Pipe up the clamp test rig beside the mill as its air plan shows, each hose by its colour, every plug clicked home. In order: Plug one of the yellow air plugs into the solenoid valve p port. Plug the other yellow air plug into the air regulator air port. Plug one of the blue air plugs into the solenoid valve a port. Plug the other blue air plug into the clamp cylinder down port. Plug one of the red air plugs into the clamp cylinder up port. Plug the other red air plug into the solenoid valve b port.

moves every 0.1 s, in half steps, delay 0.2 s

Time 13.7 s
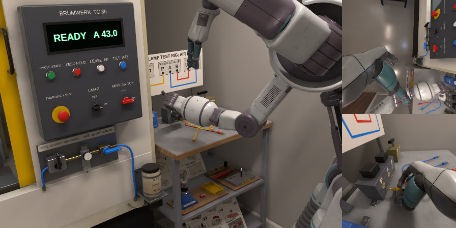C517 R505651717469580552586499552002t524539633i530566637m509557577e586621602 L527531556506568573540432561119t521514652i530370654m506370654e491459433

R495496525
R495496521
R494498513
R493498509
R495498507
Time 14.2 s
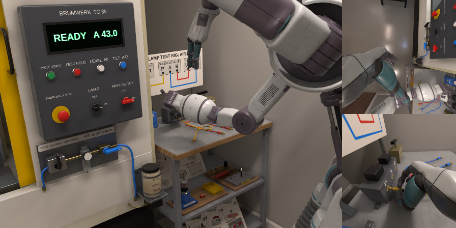C517 R504650722470580552586499552001t524540633i530566637m509557578e583618605 L527531556506568573540432561119t521514652i530370654m506370654e491459433

R495498509t503511495i500489492m500499501
R495498509t504513494i501487491
R491498511t504515493i501485490
R492500515t504517492i504484489
R490498515t504519491i504482488
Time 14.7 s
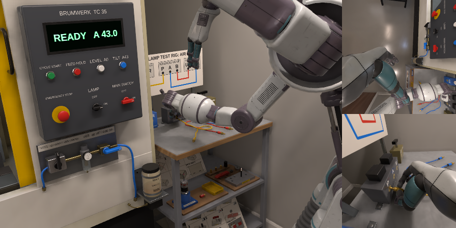C517 R502650724469580552586499552001t524540633i527566636m509556579e582617606 L527531555506568573540432561119t521514652i530370654m506370654e491459433

Rt505520490i504480486
hold
hold
hold
hold
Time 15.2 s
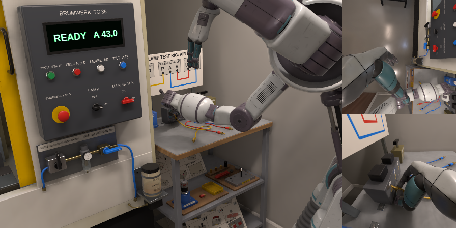C517 R502650725469580552586499552000t523540633i528566636m509556579e581616607 L527531556506568573540432561119t521514652i530370654m506370654e491459433

Rt505519491i504481487
R498500502t503510496i502490494
R500500500t501500500i500499500
Rt500499500i500501500
R500500500500502498500t500499500
